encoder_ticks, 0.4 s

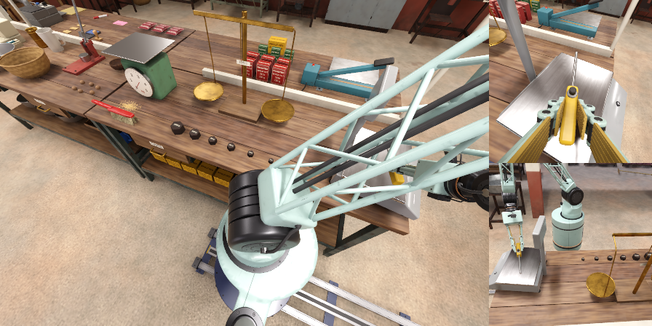R joints 155 32 141 95 41 10, -358 -420 169, 15 -65 -75, -98 -22 0, 27. Torso joints 150. Base. Camera 8 144 748, 22 -52 -82, -92 -39 0
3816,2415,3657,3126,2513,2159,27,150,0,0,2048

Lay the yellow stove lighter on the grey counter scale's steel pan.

3815,2455,3663,3183,2520,2088,1,150,0,0,2048
